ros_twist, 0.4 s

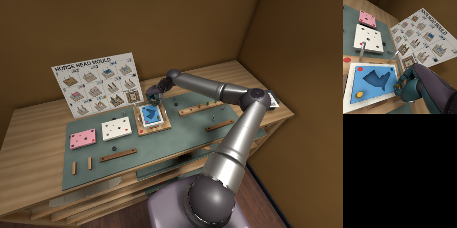R 619 27 85, 0 0 -100, 63 77 0, 1, tips 16 35 124, 16 57 125, 7 45 64, -10 42 57, -21 41 52. Base. Camera 14 128 752, 59 -20 -78, -32 -95 0

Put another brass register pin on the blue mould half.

twist: {linear: {x: 0.000, y: 0.000, z: 0.000}, angular: {x: 0.00, y: 0.00, z: 0.00}}
gripper: {position: 0.009}
thumb: {thumb_x: -0.002, thumb_y: -0.030, thumb_z: 0.004}
index: {index_x: -0.003, index_y: 0.029, index_z: 0.004}
middle: {middle_x: 0.000, middle_y: 0.000, middle_z: 0.000}
ring: {ring_x: 0.000, ring_y: 0.000, ring_z: 0.000}
little: {little_x: 0.000, little_y: 0.000, little_z: 0.000}
cmd_vel: {linear: {x: 0.000, y: 0.000}, angular: {z: 0.000}}
